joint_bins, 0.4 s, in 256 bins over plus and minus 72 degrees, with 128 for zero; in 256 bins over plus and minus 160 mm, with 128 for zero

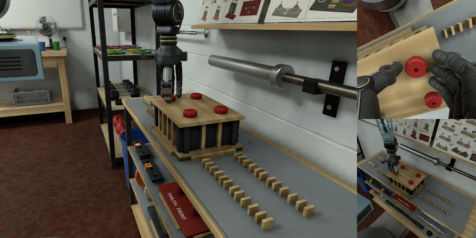R joints 0 34 9 125 -20 21 -30, 591 47 158, 1 -1 -100, 55 84 0, 54, tips 0 -39 176, 30 37 178, 0 38 178, -30 37 178. Torso joints 584. Camera 180 -800 389, 44 83 -33, 88 -47 1

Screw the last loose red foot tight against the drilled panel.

147 131 150 129 100 132 68 91 128 128 128 128 128 128 128 128 128 128 128 128 128
